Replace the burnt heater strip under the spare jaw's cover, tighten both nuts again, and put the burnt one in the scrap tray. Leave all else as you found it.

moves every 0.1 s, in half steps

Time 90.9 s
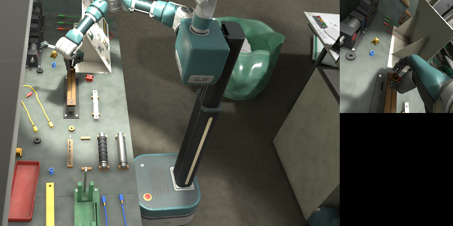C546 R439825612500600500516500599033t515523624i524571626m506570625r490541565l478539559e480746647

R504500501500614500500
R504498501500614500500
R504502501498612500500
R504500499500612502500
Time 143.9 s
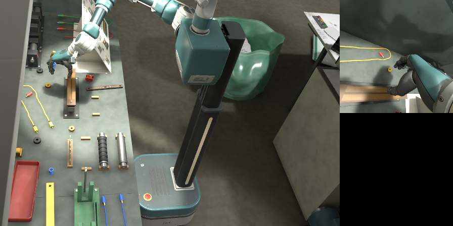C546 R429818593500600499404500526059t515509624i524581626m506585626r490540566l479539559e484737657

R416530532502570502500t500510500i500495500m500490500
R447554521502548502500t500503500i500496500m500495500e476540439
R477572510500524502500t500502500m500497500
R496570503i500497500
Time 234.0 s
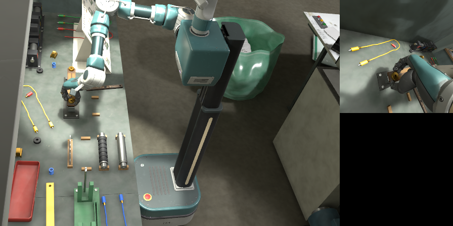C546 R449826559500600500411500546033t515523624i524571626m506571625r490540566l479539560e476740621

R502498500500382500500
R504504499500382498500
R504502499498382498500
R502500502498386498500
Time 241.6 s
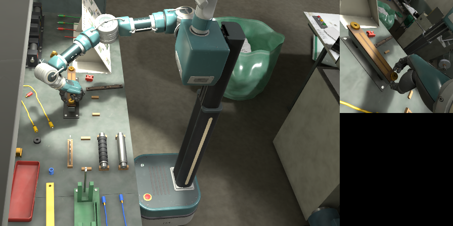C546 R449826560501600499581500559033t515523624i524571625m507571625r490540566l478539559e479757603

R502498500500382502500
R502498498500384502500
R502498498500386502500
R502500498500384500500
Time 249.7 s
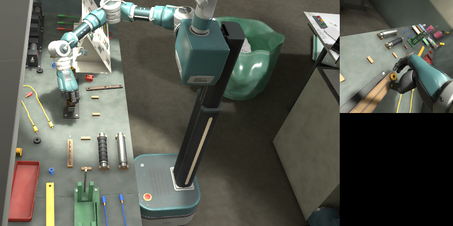C546 R449823560500600500549500413034t515522624i524571625m507571626r490540565l479539559e481760644

R504472497
R502482500
R502492500
hold
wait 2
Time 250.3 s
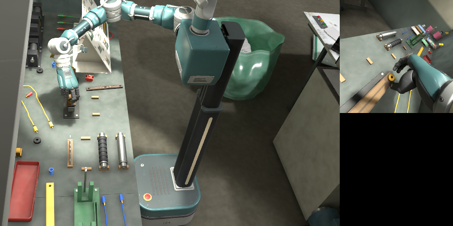C546 R449820560500600500549500413034t515522624i524571625m507571626r490540566l478539560e480758645

R504500497
hold
hold
R504498497
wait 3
Ri500502501m500499499
Rt499492501i498510502m499490493
Rt499480502i495522502m498478478
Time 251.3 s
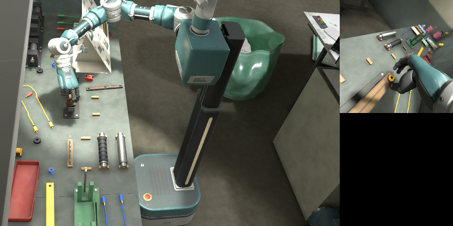C546 R449820560500600500549500413038t515518625i523578627m506564621r490540566l478539560e480758645

Rt500471500i493529499m499474460
Rt501474497i494523496m501484461
hold
Ri498505498m501499491
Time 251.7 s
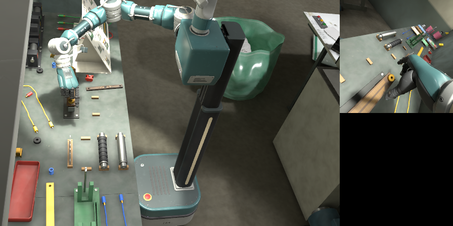C546 R449820560500600500549500413070t515489623i516605624m506543578r490540566l478539560e480758645

Rm501500495
hold
Rm500501498
hold
Rt500504501i500496501
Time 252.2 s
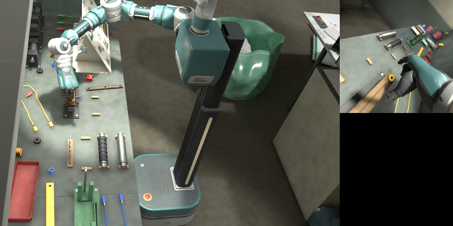C546 R449820560500600500549500413071t515488623i515606623m506543575r490540566l478539560e480758645

R507496505500488500500t500513502i500486502
R513490516500472500500t500516500i500482496
R523488529500448500500t500514495i500485492
R531490540500428500500t499512489i500488485
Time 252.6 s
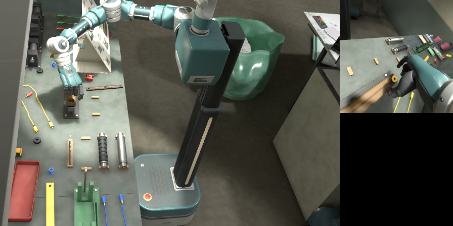C546 R451819563500600500564500424046t515504623i515586620m506544575r490540566l478539560e480758644

R536496549500412500500t500511484i501489487
R537498553502406498500t501510487i501489492
R537498555502402498500t502511492i501494497
R539498555502402500500t500504498i500499499m500500499l501500499
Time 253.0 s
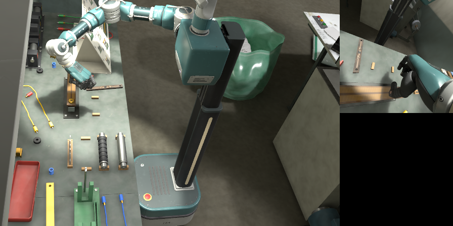C546 R459818575500600499599500485024t517520606i517573608m506544575r490540566l478539560e479757640

R539498555502402500500t500500499i500499500l501500500
R539498555502402500500t500502500i500497500e493456493
R539498555502402498500e493424497
R541496554502402498500t500503500m500500501
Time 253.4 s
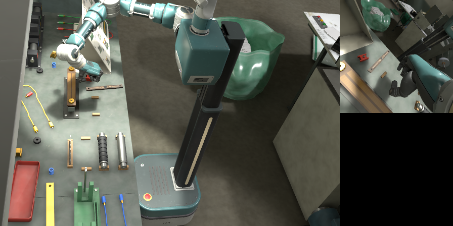C546 R466818586500600500586500551021t517522606i517571607m506544574r490540566l479539560e478749640

R541498556502402498500t500500499i501498500m500500501
R541500556502402500500t500499500i500500501
R539500556500402500500t500501500i500498500e507432517
R541500554500404500500i499501500e510428523
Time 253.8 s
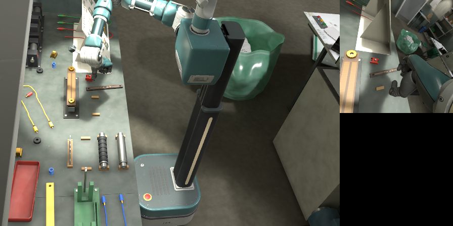C546 R473819597500600500542501591020t517522606i517570608m506544575r490540566l479539560e479740645

R541506552502404500500e513454530
R543524552502406498500i500501500e517492540
R531550542502426498500e510518535
R520576525500456500500e503550516
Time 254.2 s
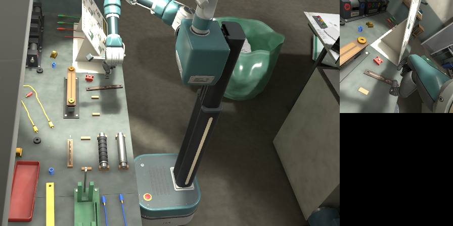C546 R480823607500600500480500598019t516523606i517570608m506544575r490540566l479539560e482735651

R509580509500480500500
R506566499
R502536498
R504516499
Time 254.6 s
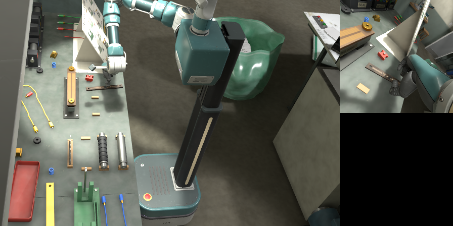C546 R481837608500600500471500596019t517523606i517570608m506544575r490540566l479539560e481744650

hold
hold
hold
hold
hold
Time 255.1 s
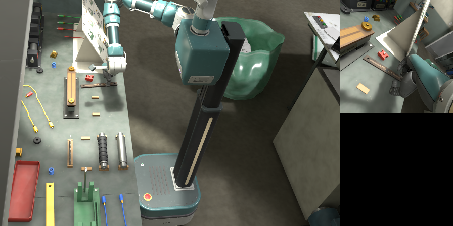C546 R481837609500600500471500596019t517523606i517570608m506544575r490540566l479539560e481745650

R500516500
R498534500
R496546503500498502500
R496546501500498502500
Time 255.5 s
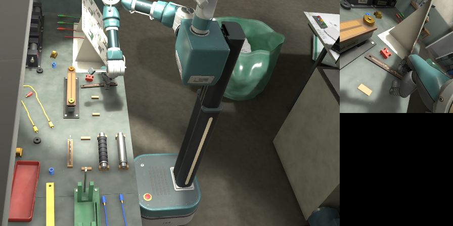C546 R480844609500600500471500596019t517523606i517570608m506544575r490540566l479539560e481748649

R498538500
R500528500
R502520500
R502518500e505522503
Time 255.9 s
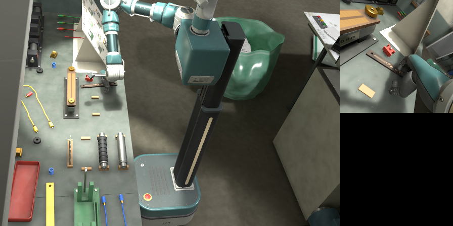C546 R480849610499600501471499596019t517523606i517570606m506544575r490540566l479539560e480752648

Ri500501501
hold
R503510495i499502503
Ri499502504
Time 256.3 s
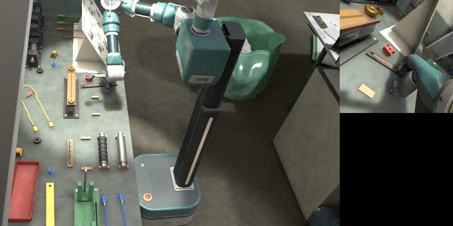C546 R480850610499600501471499596019t517523606i517570605m506544575r490540566l479539560e481754648

hold
Ri499502505
hold
Ri499502505
Ri499503505
R504502497i499503506
R504486497
R504468497
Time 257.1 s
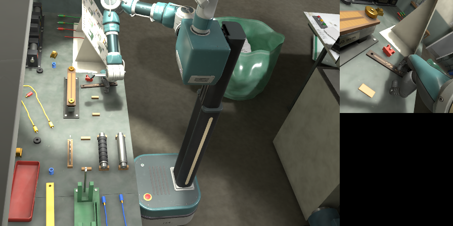C546 R480848609499600501471499596019t517523606i517571609m506544575r490540566l479539560e481753649

R502452500i499503502
R502446500i500499497
R504452497
R504468497
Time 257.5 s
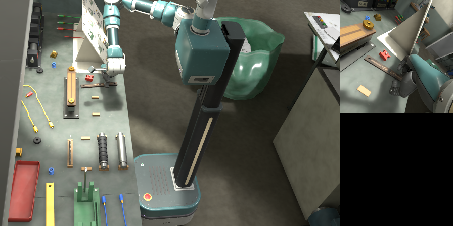C546 R480839609499600500471500596020t517523606i516572609m506544575r490540566l479539560e481747652

Ri500499499
hold
hold
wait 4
R497514505
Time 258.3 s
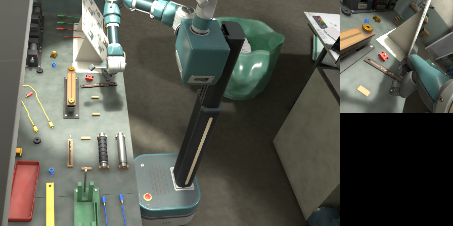C546 R480837609500600500471500596019t517523606i517571608m506544575r490540566l479539560e482746652

R492532511
R486544516500498500500
R486546516
R492538511
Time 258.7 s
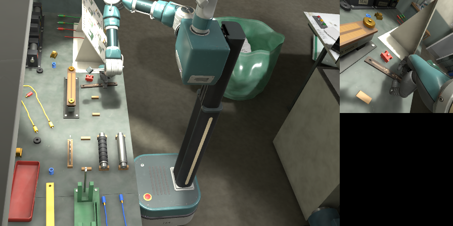C546 R477845612500600500470500595019t517523606i517571608m506544575r490540566l479539560e482750653

R499528504
R500522500
R502520498e502520500
Re503514504
